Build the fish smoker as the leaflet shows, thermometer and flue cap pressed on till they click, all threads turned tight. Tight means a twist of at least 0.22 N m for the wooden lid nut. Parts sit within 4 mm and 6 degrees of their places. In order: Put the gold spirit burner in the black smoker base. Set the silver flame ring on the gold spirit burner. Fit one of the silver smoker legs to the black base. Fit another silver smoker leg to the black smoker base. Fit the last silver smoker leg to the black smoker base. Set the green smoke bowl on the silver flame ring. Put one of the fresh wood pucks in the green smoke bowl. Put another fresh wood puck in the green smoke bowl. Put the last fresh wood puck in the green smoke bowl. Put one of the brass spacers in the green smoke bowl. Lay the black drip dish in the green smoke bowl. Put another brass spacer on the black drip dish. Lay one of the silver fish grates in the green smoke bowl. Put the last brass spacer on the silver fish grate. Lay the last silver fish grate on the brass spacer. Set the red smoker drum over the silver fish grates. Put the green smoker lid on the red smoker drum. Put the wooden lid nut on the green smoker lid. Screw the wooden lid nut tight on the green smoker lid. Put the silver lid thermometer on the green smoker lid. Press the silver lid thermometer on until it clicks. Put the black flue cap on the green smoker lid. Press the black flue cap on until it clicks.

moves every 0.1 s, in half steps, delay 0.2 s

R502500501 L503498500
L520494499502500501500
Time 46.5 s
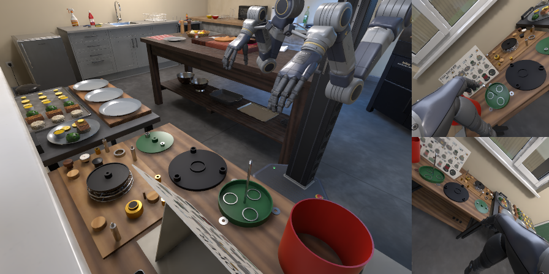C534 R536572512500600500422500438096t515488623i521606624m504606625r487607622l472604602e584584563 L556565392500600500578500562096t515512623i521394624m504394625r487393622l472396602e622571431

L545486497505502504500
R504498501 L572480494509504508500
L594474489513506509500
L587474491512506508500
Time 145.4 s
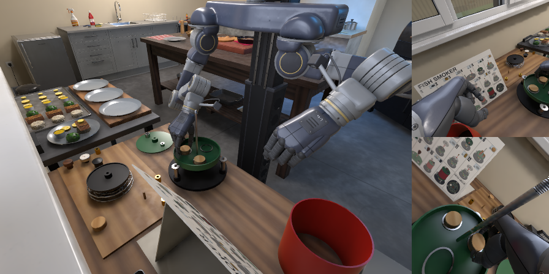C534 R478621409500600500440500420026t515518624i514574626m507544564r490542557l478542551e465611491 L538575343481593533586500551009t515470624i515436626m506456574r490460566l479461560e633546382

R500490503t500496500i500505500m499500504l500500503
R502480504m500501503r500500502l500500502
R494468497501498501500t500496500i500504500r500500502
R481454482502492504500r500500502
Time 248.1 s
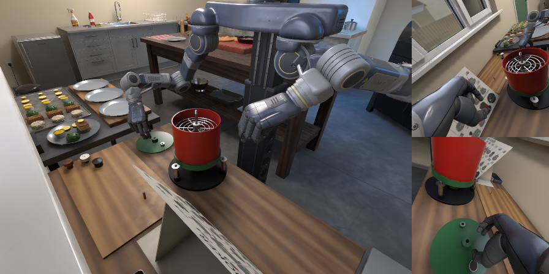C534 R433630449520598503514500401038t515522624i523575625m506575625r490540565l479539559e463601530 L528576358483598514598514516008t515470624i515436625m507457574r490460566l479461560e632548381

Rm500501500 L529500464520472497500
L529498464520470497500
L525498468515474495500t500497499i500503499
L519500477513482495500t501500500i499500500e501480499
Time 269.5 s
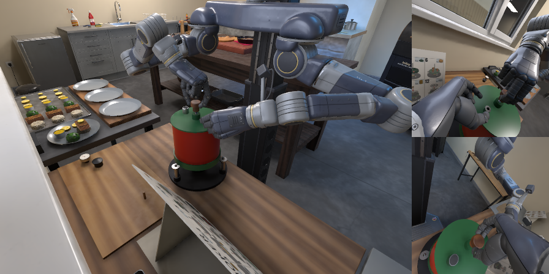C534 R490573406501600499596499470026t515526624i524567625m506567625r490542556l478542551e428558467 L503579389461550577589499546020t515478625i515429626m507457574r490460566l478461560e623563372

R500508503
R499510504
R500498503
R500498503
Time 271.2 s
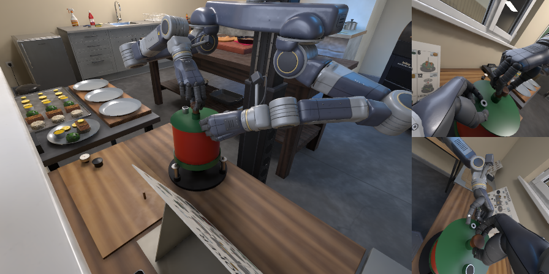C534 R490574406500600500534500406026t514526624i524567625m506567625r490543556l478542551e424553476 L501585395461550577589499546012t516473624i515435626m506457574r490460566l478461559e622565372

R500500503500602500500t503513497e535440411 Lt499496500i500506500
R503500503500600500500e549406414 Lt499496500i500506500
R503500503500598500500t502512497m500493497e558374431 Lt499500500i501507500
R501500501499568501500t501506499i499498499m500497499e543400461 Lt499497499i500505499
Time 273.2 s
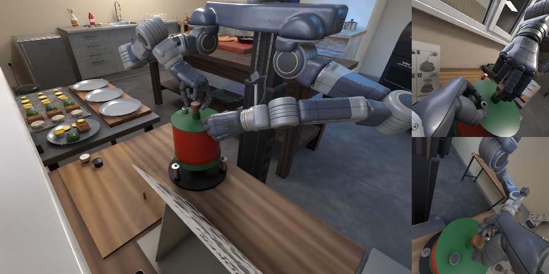C534 R490574406499600500599501485039t515520624i524574625m506574625r490540566l479539559e426552468 L500585395461550577589499545005t516469624i516443626m507455564r490459557l478459551e622565372

R501500501499398501500e539434430
R500500503499412501500t500505500i500496500m500495500e536418448
R500498503500452500500t500505500i500496500m500495500
Rt500501500i499500500m499500500
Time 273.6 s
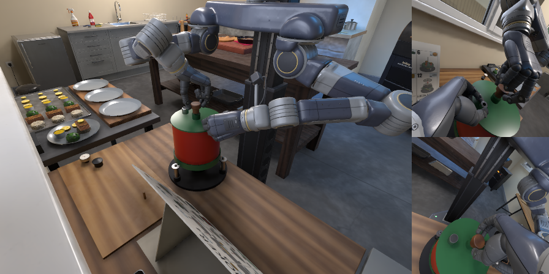C534 R490574406499600500581500558030t515524625i524569625m506570625r490540566l479539559e434544452 L501585395461550577589499546005t516469624i516443626m507455563r490457556l478458551e622565372

Rt500506498i499498499m500498499r500500499
Rt501512497i499496499m500496498r500500497l500501498
Rt501514496i500494499m500494498l501500497
Rm500494498r500500497l501501497e503512494
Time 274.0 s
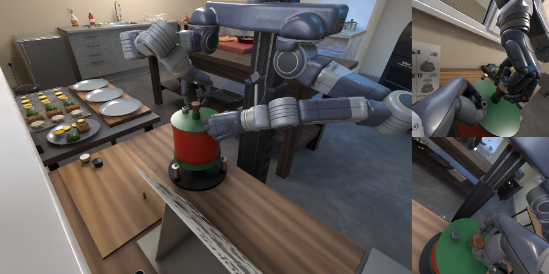C534 R490574406500600500573500568028t515526624i523569625m506568625r490540566l479539559e437538448 L500585395461550577589500546005t516469624i516443626m507455563r489457556l478458551e622565372

Rt501513497i499493499m500493498r500500497l501501498e503530491
Rr500500497l500500498e504532496 Lt500487496i502513495
R500498503497512500500r500500497l500500498 L499500501t500489497i502511496
R500500503499530499500r500500497l500500498 L496500499t500488497i502513496
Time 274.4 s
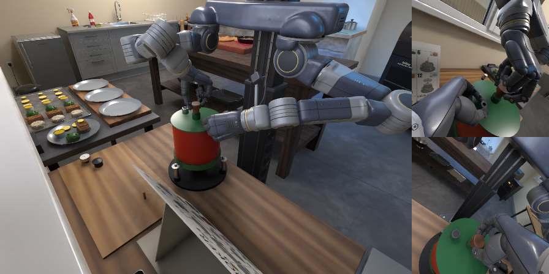C534 R490574406500600500573500568026t515526624i524568625m506568625r490540561l479540555e437541448 L501585395461550577589500546005t516469624i516443626m507455563r489457556l478458551e622565373

R497500503499560499500t501512497i500495498m500495498l500501498 Lt501486496i503514495
R497500503500586500500t501510498i500496499m500496499r500501498l500501498e456512566 L499500501499498501500t501485496
R499500504500596500500
R500500503500598500500t502511497i499495499m500494498r499501498l500501499e457500586 Lt499490497i500510496
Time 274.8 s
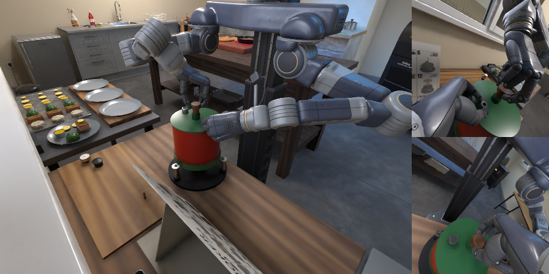C534 R490574405500600499592500539026t514526624i524568625m506568625r490540558l479540553e433545453 L500585394461550577589500546005t516469624i517443626m507455563r489457556l478458551e622565372

R499500501499600499500t502513497i499494499m500493498r499501499l500501499 L500500503t499494498i499507497
R499500501499598499500t502514497e472476578 Lm500501501r500500501l501500501
R500498503500598500500t502511498i499495499m499494498r500502499 Lt500492498
R500498503500598500500t502509498 Lt500490498i501509497
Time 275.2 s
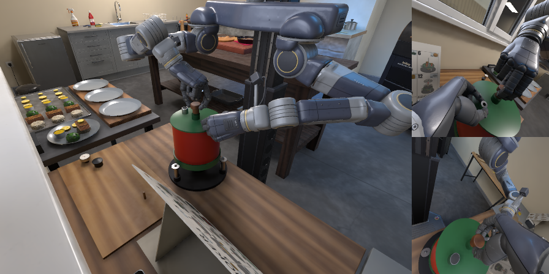C534 R490574406500600499594500466026t514527624i524568625m507568625r490542557l478542551e425545471 L500585394460550577589500546006t516469624i516442626m507455563r489457556l478458551e622565372

R501500501499592499500t502511497i499494498e498428540 Lt500489498i502510497
R501500501499584499500t502512497m500493498 Lt500488497i502512496m500500499r500500499l500500499
R500500503500582497500t501509498i499496499m500496499e514430497 Lt500486496i502514495
R500500503501582499500e513472463 Lt500488497i502513496
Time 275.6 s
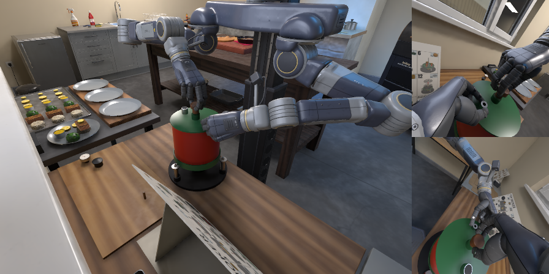C534 R490574406499600499548500413026t515526624i524568625m506568625r490543556l478542551e422533483 L500585394460550577589500546005t516469624i516442626m507456564r490457557l479458552e622565372

R500500500500584500500e515512426 Lt500486496i502514495
R500500500499592499500t501510498i499494499m500495498e527502407 Li502515494
R499500501500598497500t501512497m500494498 Lt500485495m500499500
R500500500500600500500t502514497i499494499m500494498e564450401
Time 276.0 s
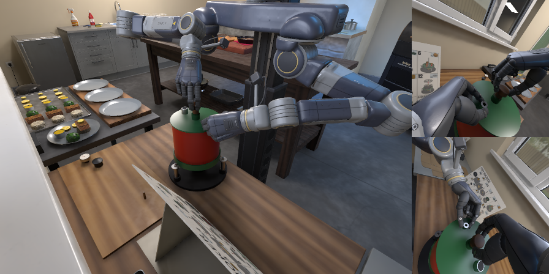C534 R490575406500600500487500401026t515526624i524568625m506568625r490543556l478542551e425526476 L500585394460550577589500546005t516469625i516443626m507455563r490457556l478458551e622565372

R501498501501586501500t501509498i499496499m500496499
R500498503500546500500t500502500i500499500m500499500
R497500503500498500500t500499500i500501500m500501500
R497500503500448500500t501498500i500503500m500503500e462514549
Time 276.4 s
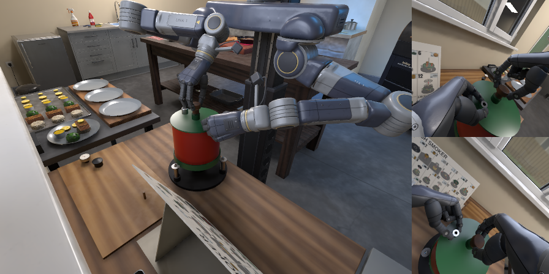C534 R490574406500600499429499430026t514526624i524568625m506568625r490543556l478542551e436518456 L500585394460550577589500546005t516469624i516443625m507455563r490457556l478458551e622565372

R499500504500412500500t500497500i500504500m500504500
R499500504500402500500t500496500i500505500m500505500r500499501l500500501
R500498503500402500500r500498503l500498504e450558593
R501498501500406500500r500497504l500499503e465548580
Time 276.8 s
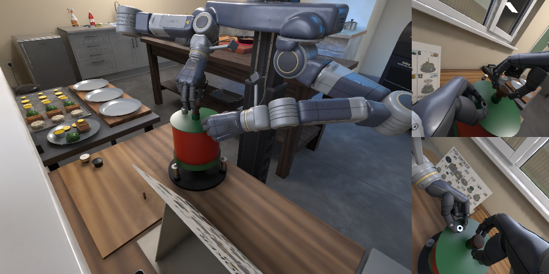C534 R490575406500600500466500406033t515523625i524571625m506571625r490543556l478542551e430522464 L500585394460550577589500546005t516469624i516443625m507455563r490457556l478458551e622565372

R501498501499410499500r500499506l501498505
R501498501499410499500r500499504l500500503
R500498500499412499500l500500503e496564504 Le499500499
R499500501497410500500r500500502
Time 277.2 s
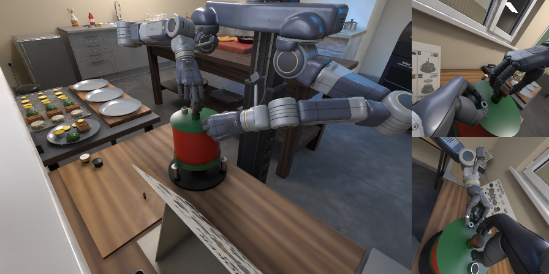C534 R490575406500600500535501407039t515520625i524574625m506574625r490540562l478540556e422534480 L500585394460550577589500546005t516469624i516443625m507455563r490457556l478458551e622565372

R501500501499402501500r500500502l501500502
R501500501500398500500r500500502e521532434
R501498501500398500500r500500502
R501498501499398501500l500499501e529492426
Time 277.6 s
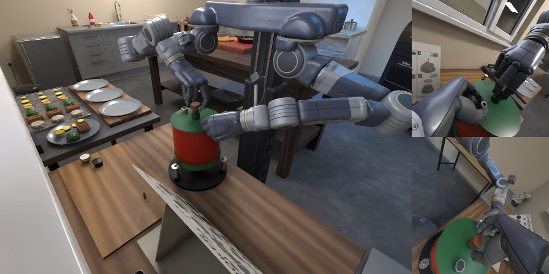C534 R490574406500600500588500453039t515520625i524574625m506574625r490540564l478540559e423547476 L500585394460550577589500546005t516469624i516443625m507455563r490457556l478458551e622565372

R501500501499398501500
R500500503499400501500t500506500i500495500m500495500e543472420
R502500504499400501500e542436432 Lt500487496i502513495e499502499
R500498503499422501500t500506500i500495500m500495500e534432452 Lt500485496i503514495
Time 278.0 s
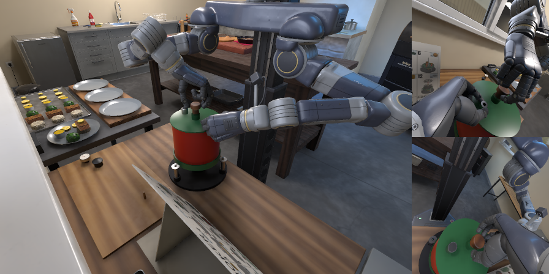C534 R490574406500600500596500529038t515520625i524574625m506574625r490540566l478539560e430548459 L500585394460550577589500546005t516469624i516443625m507455563r490457556l478458551e622565372

R500498503500464500500t500501500i500495500m500495500
R500500503t500504499i499499500m500499500
Rt500510498i499497499m500498499r500500498l501500498 Lt499487496i501513495
Rt501515496i499495498m500496498r500500497 Lt499486495i501515494
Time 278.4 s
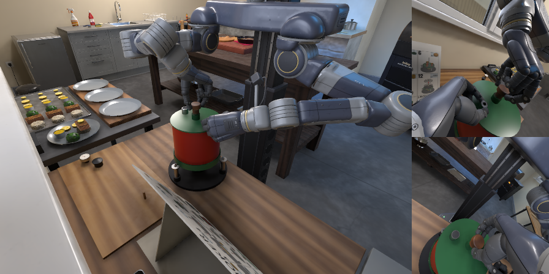C534 R490574406500600500573500568028t515524625i524567626m506567625r490540566l478539560e436537449 L500585394460550577589500546005t517468624i517442626m507455563r490457556l478458551e622565372

Rt501515496m500495498r500500497l501501497
Rt501515496i499493498m500493497r500500497
Rm500493498r500500497l501500497e500508500
Rr500500497l500500498e504526493
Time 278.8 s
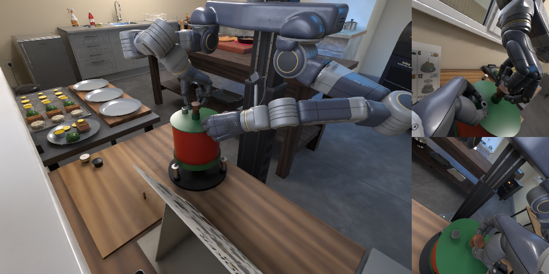C534 R490574405500600500574500568026t515527624i524568625m506568625r490540563l479540557e437537449 L500585394460550577589500546005t516469624i516443625m507455563r490457556l478458551e622565372

Rr500500497l500500498e503532494
R500500503500510500500 L499500501499502499500
R500500503500524500500r500501497l500501498 L497500500
R499500501500552500500
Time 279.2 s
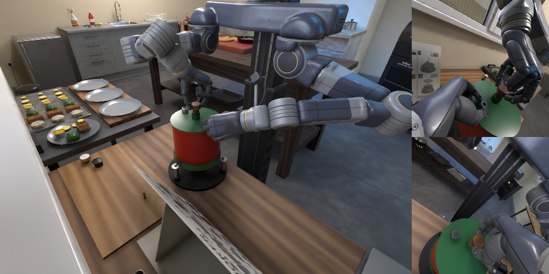C534 R490574405500600500574500567025t515527624i524567625m506568625r490540559l479540554e437542448 L500585394460550577589500546005t516469624i516443625m507455563r490457556l478458551e622565372

R499500501500582500500
R499500501500596500500r499501499l500501498e454510578
R499500501499598499500
R499500501499598499500e463494586
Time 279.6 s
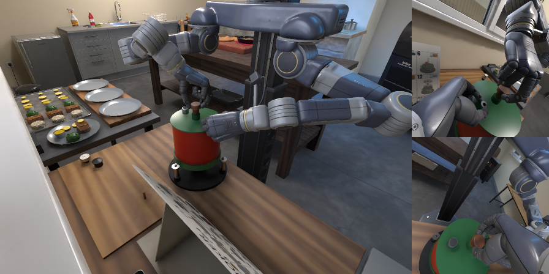C534 R490574405500600500597500525025t515527624i524567625m506568625r490541557l479541552e431545456 L500585394461550577589500545005t516469624i516443625m507455563r490457556l478458551e621565371

R499500501500598500500r500502499
R499500501500598500500e478458576
R499500501500598500500
R499500501500592500500
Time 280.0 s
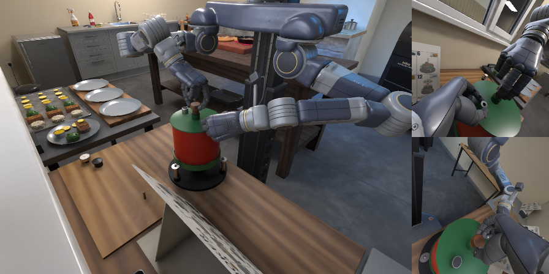C534 R490574406500600500588500452025t515527624i524567625m506568625r490542556l478542551e423543474 L500585394461550577589500545005t516469624i516443625m507455563r490457556l478458551e621565371

R499500501499586499500e509416525
R499500501500584500500e516420501
R500500500500582500500e516458468
R500500500500584500500e513506435
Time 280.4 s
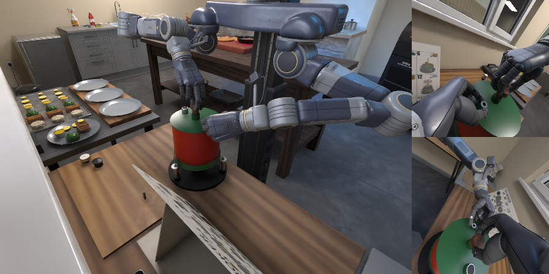C534 R490574406500600500537500407025t515527624i524568625m506568625r490543556l478542551e423527485 L500585394461550577589500545005t516469624i516443625m507455563r490457556l478458551e621565371

R497500500500590500500e523506412
R497500500500596500500
R500500500500600500500e563448402
R499500501500592500500t500511497i499495499m500495498
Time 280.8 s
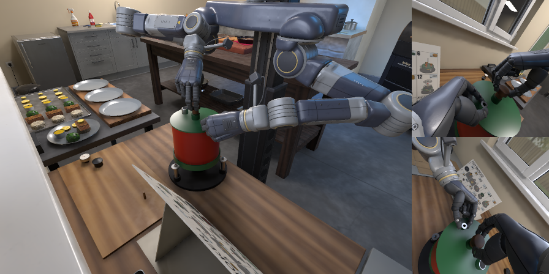C534 R490575406500600500473500404025t516527624i524567625m506568625r490543556l478542551e427523472 L500585394461550577589500545005t516469624i516443625m507455563r490457556l478458551e621565371

R499498501500554500500t500504500i500499500m500498500
R497500503500508500500t501500500i500501500m500501500 L497500503500500500500
R497500503500458500500t501499500i500503500m500502500e470508540
R499500504500418500500t501498500i500504500m500504500
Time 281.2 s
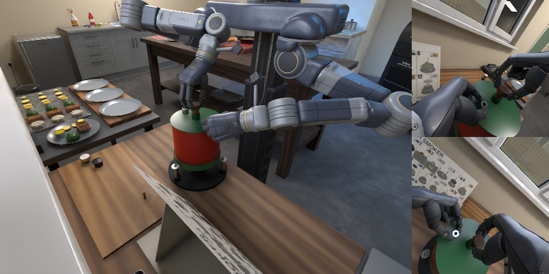C534 R490574405500600499429500430027t514525625i524567625m506568625r490543556l478542551e438515455 L500585394461550577589500545005t516469624i516443625m507455563r490457556l478458551e621565371

R499500504500402500500t500497499i500505500m500505500e437552595 L500500503
R500500503500402500500t499496499i500503500r500498504l500499504e447556593
R500498503500406500500t499497500i500502500r500499504l500499503e462552580
R501498501499410499500m500501500r500498506l501498505
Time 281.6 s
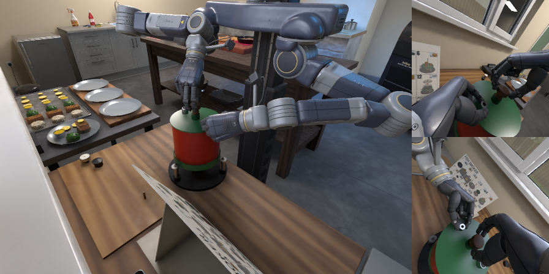C534 R490575406500600500480500402035t516522624i524572625m506572625r490543556l478542551e428522469 L500585394461550577589500545005t516469624i516443625m507455563r490457556l478458551e621565371

R501498501499414499500r500500504l500500503
R501498501499414499500r500500503l500500503e490562513 Lt500487497i502513496
R501500501499410499500r500500502l500500502e498548490 Lt500485496i502514495e499500499
R500500500499404501500r500500502
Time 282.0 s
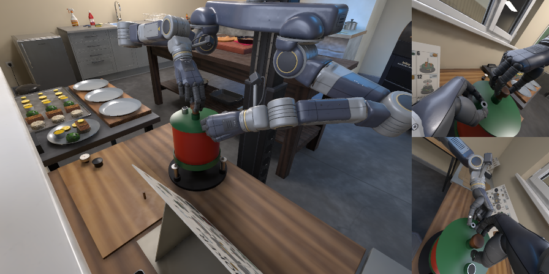C534 R490575406500600500546501411039t515519625i524573625m506574625r490541562l478540556e422535482 L500585394461550577589500545005t516469624i516443625m507455563r490457556l478458551e621565371

R501500501499400501500r500500502l501500501
R501500501500398500500l501500501e522530430
R500500503500398500500r500499501
R500498503499398501500r500499501l500499501e538500417
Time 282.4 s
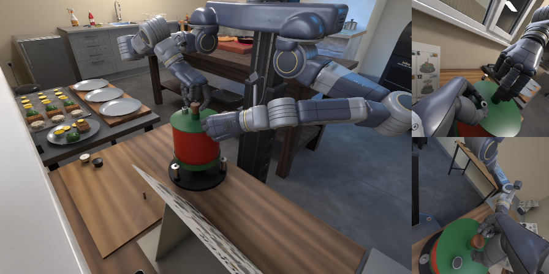C534 R490575406500600500594500466039t515519625i524573625m506574625r490541565l478540558e424546474 L500585394461550577589500545005t516469624i516443626m507455563r490457556l478458551e621565371

R501500501499398501500t500506500i500496500m500495500e545486415
R501500501499398501500e543450425 Le499502499
R500498503499412501500t500505500i500496500m500495500e538430445
R500498503500452500500t500505500i500496500m500495500e522450474
